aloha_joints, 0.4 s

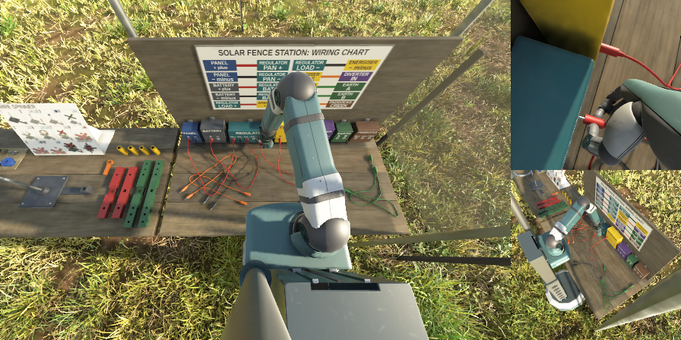R joints -14 57 101 9 128, 587 151 64, 39 59 -71, -20 -70 -69, 2, tips 18 34 106, 19 57 107, 7 45 63. Torso joints 789. Base. Head 0 64. Camera 2 174 899, 44 0 -90, 0 -100 0
[-0.248, 1.000, 1.771, 0.166, 2.236, 0.02, 0.018, 0.034, 0.106, 0.019, 0.057, 0.107, 0.007, 0.045, 0.063, 0.789, 0.000, 0.000, 0.000, 0.001, 1.116]

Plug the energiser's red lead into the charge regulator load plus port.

[-0.248, 1.006, 1.758, 0.155, 2.263, 0.00, 0.022, 0.056, 0.092, 0.023, 0.037, 0.094, 0.007, 0.045, 0.063, 0.788, 0.000, 0.000, 0.000, 0.001, 1.116]
